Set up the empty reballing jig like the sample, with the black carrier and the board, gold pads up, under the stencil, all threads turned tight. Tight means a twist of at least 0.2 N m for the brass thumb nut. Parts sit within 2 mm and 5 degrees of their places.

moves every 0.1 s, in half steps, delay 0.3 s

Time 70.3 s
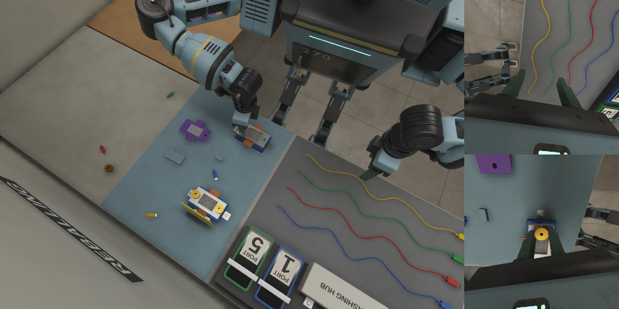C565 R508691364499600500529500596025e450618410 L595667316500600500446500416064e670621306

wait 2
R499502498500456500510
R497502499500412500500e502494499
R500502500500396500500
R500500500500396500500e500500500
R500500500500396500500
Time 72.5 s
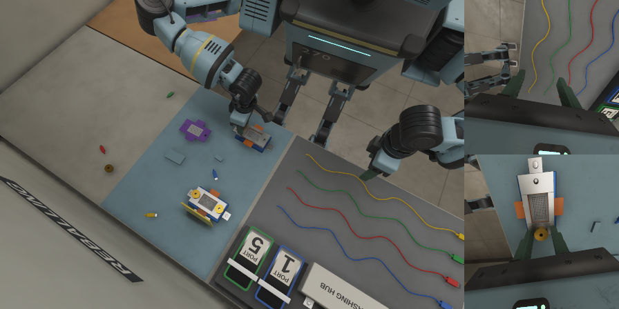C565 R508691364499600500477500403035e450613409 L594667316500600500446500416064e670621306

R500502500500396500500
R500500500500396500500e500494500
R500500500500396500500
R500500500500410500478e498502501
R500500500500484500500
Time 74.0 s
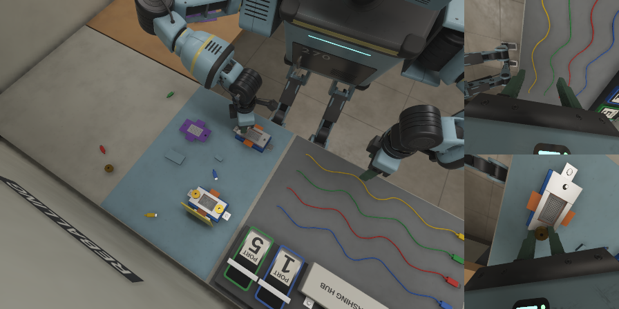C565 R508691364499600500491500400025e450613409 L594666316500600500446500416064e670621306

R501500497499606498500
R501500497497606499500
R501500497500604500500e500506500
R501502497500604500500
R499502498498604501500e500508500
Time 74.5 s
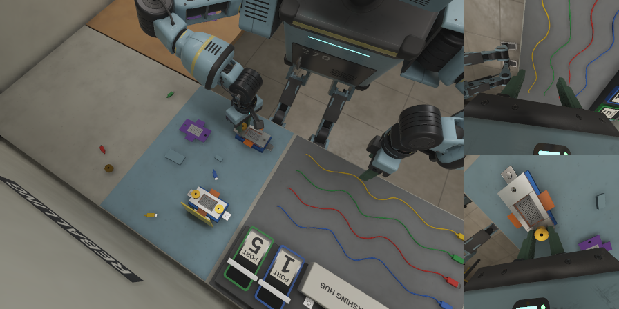C565 R508691364499600500412499453025e450614409 L594666316500600500446500416064e670621306

R499500498498604501500
R499500498500606500500e500508500
R499500498500606500500
R499500498498604501500e499508503
R499502498498604501500
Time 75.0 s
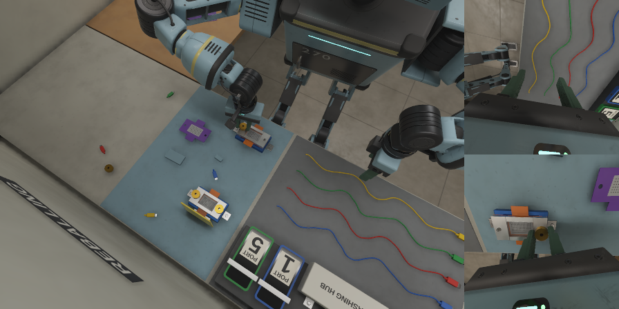C565 R508691364499600500412499548025e450616409 L594667316500600500446500416064e670621306

R499502498498606501500e501480497
R499502498500606500500
R499500498500598500500
R499500498500560500500
R499500498500520500500
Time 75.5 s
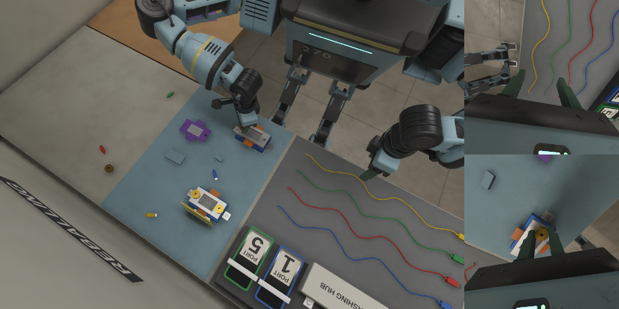C565 R508691364499600500493500600025e450615409 L595667316500600500446500416064e670621306

hold
hold
R499500498500456500510e500506500
R499500498500410500500
R498502501500394500500
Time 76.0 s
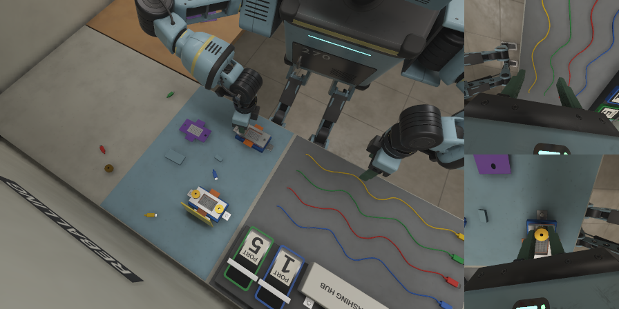C565 R508691364499600500530500595025e450614408 L595666316500600500446500416064e670621306

R501500502500394500500e499494498
R500500500500396500500
R500500500500396500500e499498498
R500500500500396500500
R500500500500394500500e500498500
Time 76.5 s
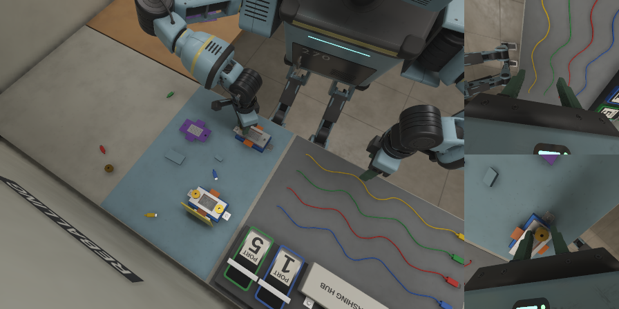C565 R508691364499600499450500586035e450613408 L594666316500600500446500416064e670621306

R500500500500394500500
R500500500501396502500e501498497
R500500500501396502500
R500500500500394500500
R500500500500396500500e502498499
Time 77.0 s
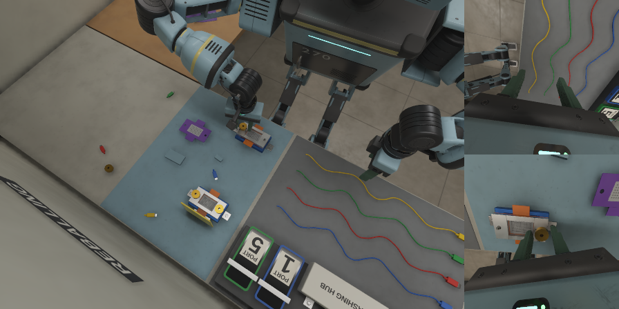C565 R508691364499600499400499505035e451613408 L594667316500600500446500416064e670621306

R500500500500396500500
R498500501500396500500
R498500501500394500500e499498503
R500500500501394502500
R500500500501396502500
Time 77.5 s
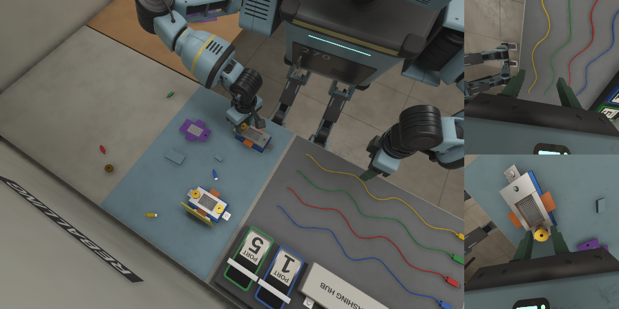C565 R508692364499600499442499419035e451611408 L594667316500600500446500416064e670621306

R502498499500396500500e500496500
R500500500500396500500
R500500500500394500500e498500501
R500500500500394500500
R500502500500396500500
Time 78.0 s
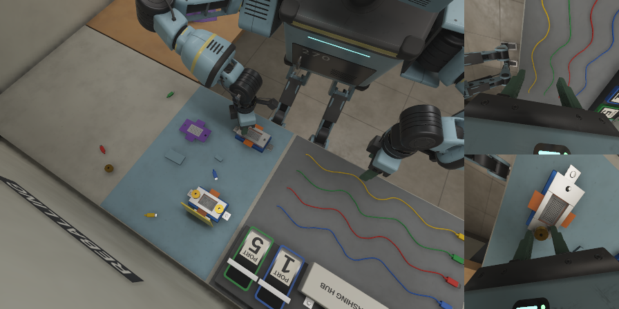C565 R508692364499600500537500407035e451610408 L594667316500600500446500416064e670622306

R500502500500410500478e500502500
R500498500500484500500
R498500501500562500500
R500500500500598500500e498500501
R500500500500604500500
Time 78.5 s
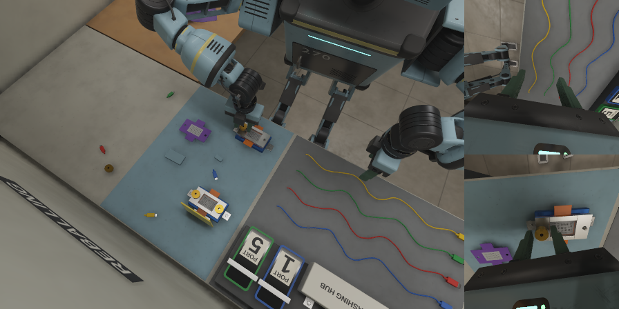C565 R508692364499600499595501468026e451610408 L595667316500600500446500416064e670621306

R500500500500606500500e497508502
R500500500500606500500
R500500500500604500500
R500500500500604500500e498508501
R500500500500604500500
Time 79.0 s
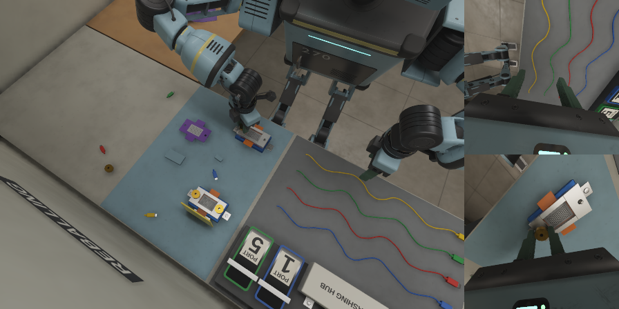C565 R508692364499600500532500405026e451610408 L594667316500600500446500416064e670621306

R500500500500606500500
R499500498500606500500e498504501
R499498498500604500500
R499500498500604500500e498508501
R499500498500604500500
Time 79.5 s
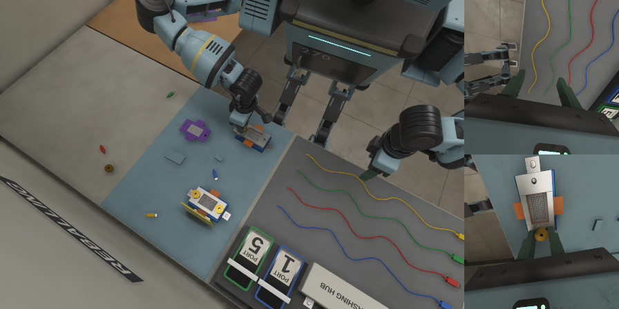C565 R508692364499600500438499422026e451612408 L594666316500600500446500416064e670621306

R499500498498604501500e498506501
R499500498498606501500
R499500498498606501500e497504499
R499500498500604500500
R499500498500604500500e499504503
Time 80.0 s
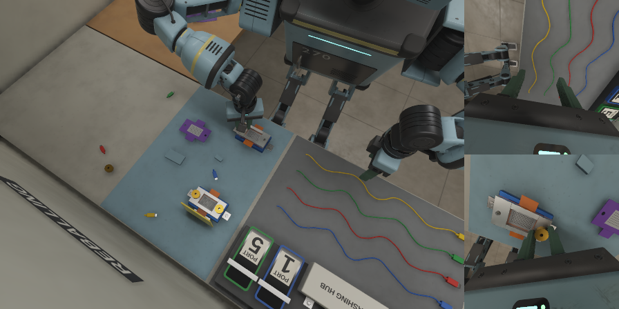C565 R508692364499600500400499509026e451613408 L595667316500600500446500416064e670621306

R499500498498606501500
R499500498498606501500e500506500
R499500498498604501500
R499500498500604500500e498508504 Le500500500
R499498498500596500500
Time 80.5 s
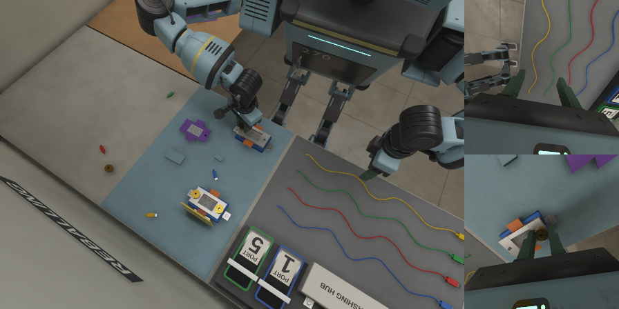C565 R508692364499600500454500589026e450614408 L594666316500600500446500416064e670621306

R499498498498560501500
R499498498498522501500
hold
hold
R499498498500454500510e500502500
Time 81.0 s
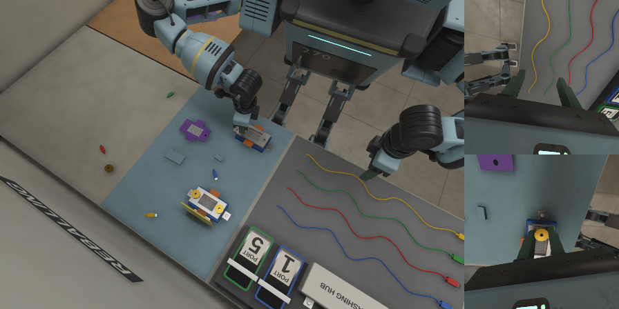C565 R508692364499600500528500596026e450615408 L594667316500600500446500416064e670621306

R499498498500410500509
R499500498500396500500
R501500502500394500500e499496498
R499500503500394500500
R498500501500396500500e500498500
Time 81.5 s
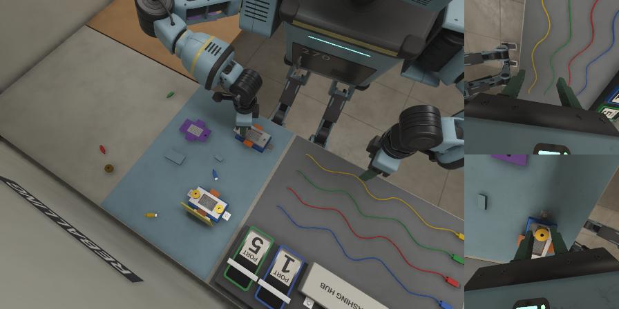C565 R508692364499600500487500599035e450614408 L594666316500600500446500416064e670621306

R500500500500396500500
R500502500500396500500e501500497
R500500500500396500500
R500500500500394500500
R500500500500394500500e500496500
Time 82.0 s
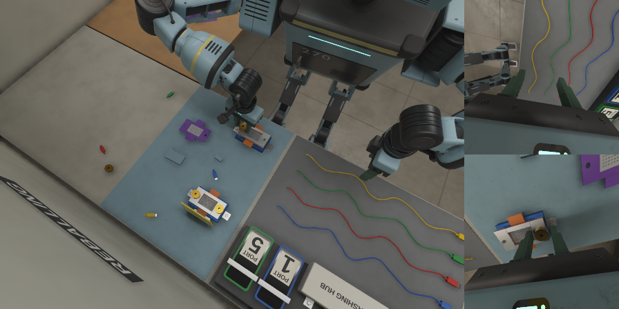C565 R508692364499600499409499542035e450613408 L594666316500600500446500416064e670621306

R500500500501396502500
R500500500501396502500e501498497
R500500500500396500500
R500500500500396500500
R500500500500396500500e500498500
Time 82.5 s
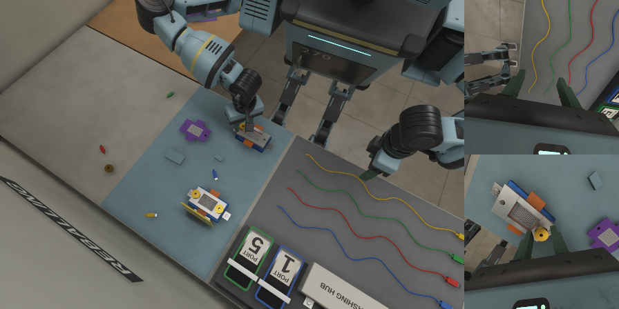C565 R508692364499600500415499447035e451612408 L594667316500600500446500416064e670621306

R500500500500396500500
R500500500500396500500e502496499
R500500500500394500500
R500500500500394500500e502498499
R500500500500396500500
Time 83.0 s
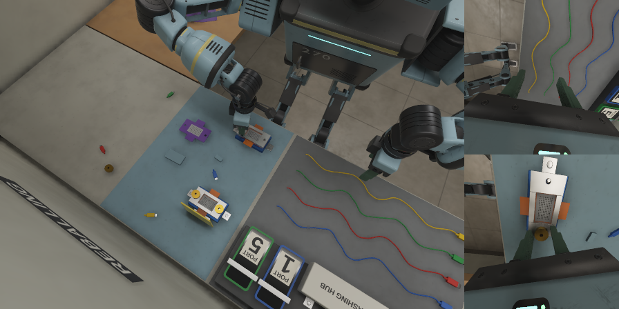C565 R508692364499600499498499400035e451610408 L594666316500600500446500416064e670621306

R500500500501396502500e501498497
R500500500501396502500
R500500500500410500478
R500500500500482500500e500502500
R500500500500562500500
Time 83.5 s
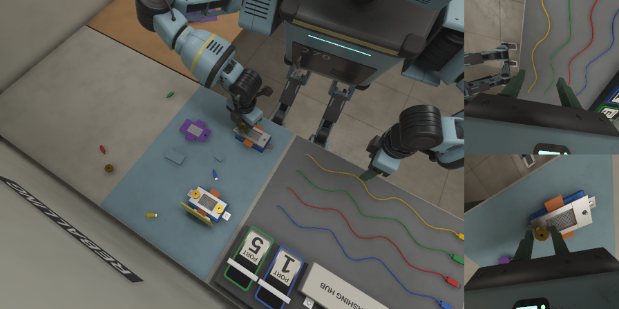C565 R508692364499600500583501444035e452609407 L594666316500600500446500416064e670621306

R500500500500598500500e498506501
R500500500500606500500
R500500500500606500500e498506501
R500500500500604500500
R500500500498604501500e498506501
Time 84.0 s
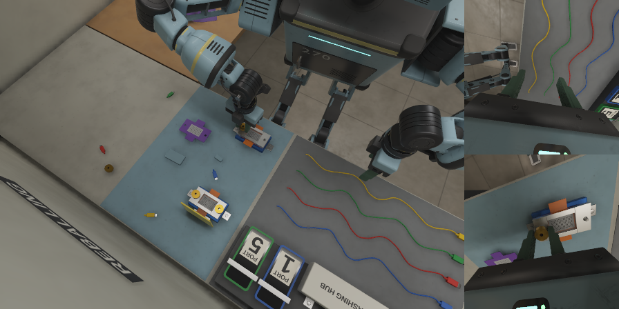C565 R508692364499600500567501425026e451610407 L594667316500600500446500416064e670621306

R500500500498604501500
R500500500499606498500
R502500499499606498500e496504505
R502500499500604500500
R501500497500604500500e498508501 Le500504500
